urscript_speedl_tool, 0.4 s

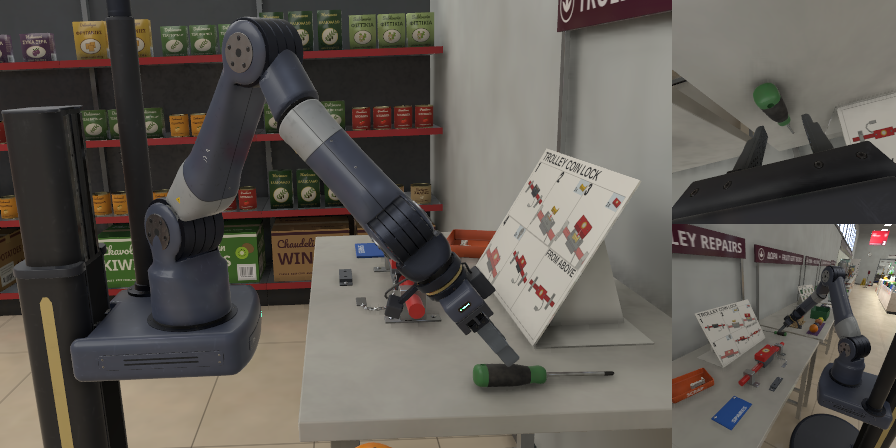R 218 377 813, 62 78 3, -4 0 100, 52. Base. Camera 432, -1 23 97, 100 4 0

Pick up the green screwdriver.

speedl(in_tool([0.040, -0.016, 0.059, -0.06, 0.00, -0.08]), a=5)
rq_move(135)
set_base([0.000, 0.000, 0.000])
